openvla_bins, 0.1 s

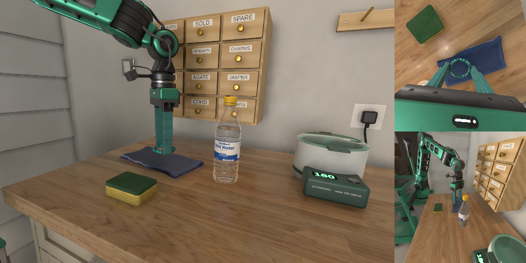R -99 43 554, -3 98 22, -42 -21 88, 68. Camera 233, 3 -97 -22

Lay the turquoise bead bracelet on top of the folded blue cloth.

124 134 136 128 128 128 131
